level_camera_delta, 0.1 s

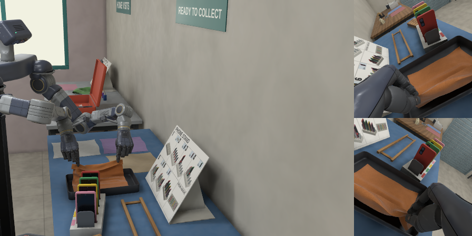R -430 720 1675, 16 98 6, 33 0 -95, 0, tips 16 38 125, 17 51 126, 6 45 63, -10 43 56, -22 42 51. L -251 719 1735, -17 98 -6, -32 0 95, 0, tips 16 -38 125, 17 -51 126, 6 -45 63, -10 -43 56, -22 -42 51. Base. Camera 820, 1 28 96, 100 -4 0

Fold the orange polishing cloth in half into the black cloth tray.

R503500490497500499501t504536481i508464479m500500500r500500500l501499501 L503500492497500499500t504463481i508535479m500501501r499500500l500500500 B500500500
